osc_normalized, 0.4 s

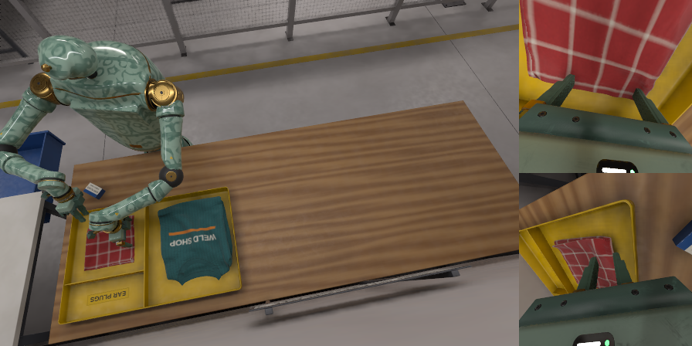R 516 -116 90, 36 11 -93, -89 -25 -38, 27. L 554 62 21, 0 -1 -100, -95 -32 0, 106. Base. Camera 735 685 1137, -42 -6 -91, -10 99 -3

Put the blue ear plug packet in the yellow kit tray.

[-0.119, -0.030, 0.017, -0.142, -0.078, 0.199, 0.21, -0.008, 0.018, 0.175, 0.015, -0.042, -0.009, -0.92, 0.000, 0.000, 0.000]
